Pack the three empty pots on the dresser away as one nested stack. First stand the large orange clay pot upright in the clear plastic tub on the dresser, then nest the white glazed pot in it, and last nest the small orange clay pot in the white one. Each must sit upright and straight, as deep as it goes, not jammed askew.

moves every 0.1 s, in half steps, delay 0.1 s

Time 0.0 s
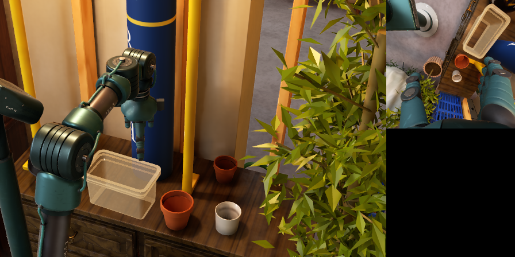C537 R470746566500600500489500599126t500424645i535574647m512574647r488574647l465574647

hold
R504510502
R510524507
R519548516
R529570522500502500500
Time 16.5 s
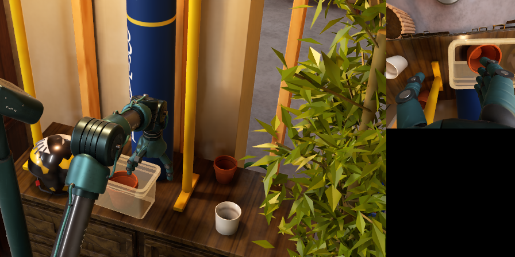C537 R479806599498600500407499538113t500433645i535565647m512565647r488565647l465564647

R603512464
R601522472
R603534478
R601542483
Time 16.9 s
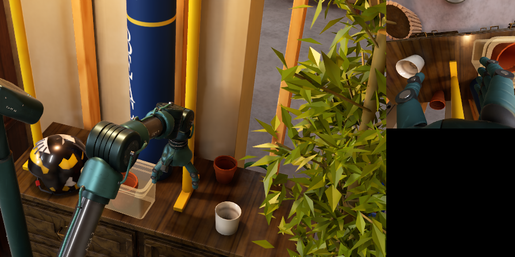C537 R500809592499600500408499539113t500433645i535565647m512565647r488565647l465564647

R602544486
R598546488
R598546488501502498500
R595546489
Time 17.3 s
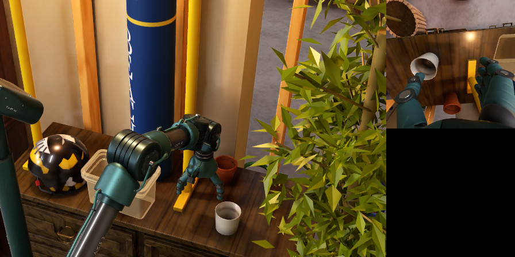C537 R520818589499600500408499538113t500433645i535565647m512565647r488565647l465564647

R588542491
R570534493
R547522493
R526512497
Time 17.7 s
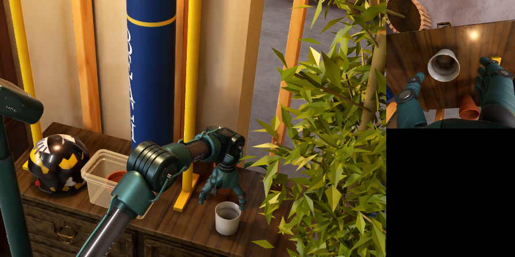C537 R538826587499600500408500539113t500433645i535565647m512565647r488565647l465564647

hold
hold
hold
hold
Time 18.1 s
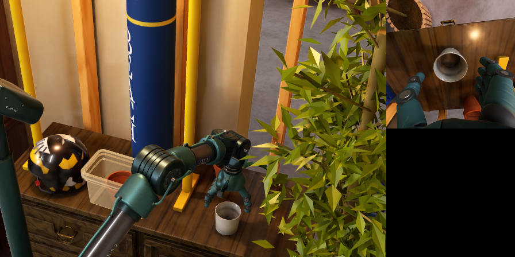C537 R541828586500600500408500539113t500433645i535565647m512565647r488565647l465564647

R500512500
R500526500t500503500i500496500m500497500r500496500l500496500
R500536500t500504500
R500536500i500496500m500497500r500496500l500496500
R502532501t500503500i500496500m500497500r500496500l500496500
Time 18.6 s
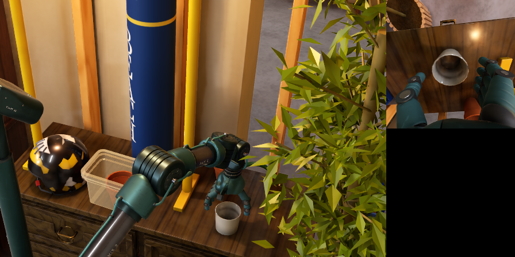C537 R541832586500600500408500539108t500435645i535562647m512563647r488562647l465561647

R500524500i500496500r500496500
R500514500t500502500m500497500
Rt500503500
Rt500501500i500501500m500502500r500501500
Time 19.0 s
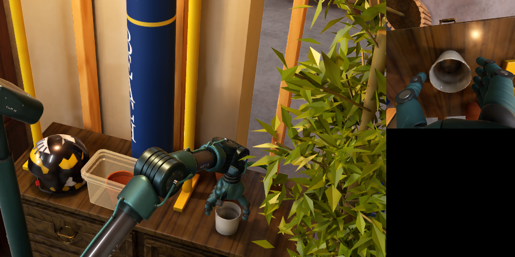C537 R541837587500600500408500539102t500438645i535558647m512560647r488558647l465558647

Rt500503500i500499500m500501500r500498500l500498500
Rt500500499m500500499r500499500l500499500
Rt500503499i500496500m500496499r500496500l500496500
R500502500t500506500i500493500m500493500r500493500l500493500
R500504500t500509500i500490500m500491500r500490500l500490500
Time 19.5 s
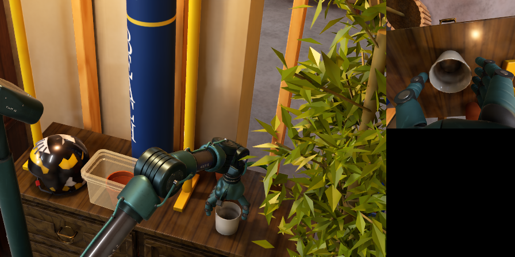C537 R541837587500600500408500539096t500441644i535555647m512557647r488555647l465555647

Rt500510500i500489500m500489500r500489500l500489500
Rt500508500i500489500m500489500r500489500l500489500
Rt500507500i500489500m500489500r500489500l500489500
Rt500495500i500488500m500502500r500501500l500489500
